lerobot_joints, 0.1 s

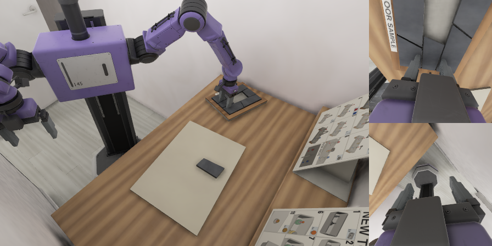R joints 159 26 37 105 -8 -90 68, 446 -155 1073, 0 0 -100, 0 -100 0, 94. L joints 143 28 -64 112 52 -41 14, 206 615 819, 0 0 -100, 97 26 0, 51. Torso joints 686. Base. Camera 953 143 1564, -65 21 -73, 30 95 2
{"right_j1.pos": 159.3, "right_j2.pos": 26.2, "right_j3.pos": 36.8, "right_j4.pos": 105.2, "right_j5.pos": -7.5, "right_j6.pos": -90.1, "right_j7.pos": 67.5, "right_grip.pos": 100, "left_j1.pos": 142.9, "left_j2.pos": 27.7, "left_j3.pos": -64.1, "left_j4.pos": 112.0, "left_j5.pos": 52.0, "left_j6.pos": -40.8, "left_j7.pos": 14.3, "left_grip.pos": 54, "t1.pos": 685.7, "forward.pos": 0.0, "left.pos": 0.0, "turn_left.pos": 0.0}

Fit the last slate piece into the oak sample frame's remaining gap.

{"right_j1.pos": 159.3, "right_j2.pos": 26.2, "right_j3.pos": 36.8, "right_j4.pos": 105.1, "right_j5.pos": -7.5, "right_j6.pos": -90.1, "right_j7.pos": 67.5, "right_grip.pos": 100, "left_j1.pos": 143.2, "left_j2.pos": 26.1, "left_j3.pos": -64.7, "left_j4.pos": 112.5, "left_j5.pos": 52.3, "left_j6.pos": -42.3, "left_j7.pos": 15.2, "left_grip.pos": 54, "t1.pos": 685.3, "forward.pos": 0.0, "left.pos": 0.0, "turn_left.pos": 0.0}
